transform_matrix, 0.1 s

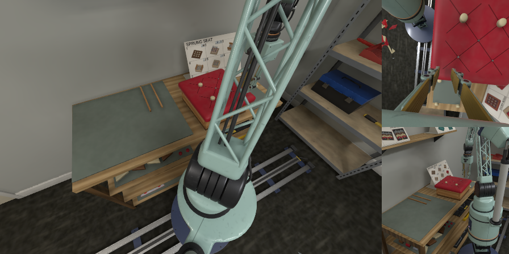R 101 -552 191, 2 2 -100, 86 -52 1, 40. Base. Head -58 54. Camera 19 148 687, 31 -50 -81, -85 -53 0
matrix: 0.518 0.855 0.017 0.101 0.855 -0.518 0.017 -0.552 0.023 0.005 -1.000 0.191; gripper: 0.040
base: 0.000 0.000 0.000
head: -1.012 0.944

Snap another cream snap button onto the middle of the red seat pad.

matrix: 0.519 0.855 -0.004 0.064 0.855 -0.519 0.000 -0.592 -0.002 -0.004 -1.000 0.183
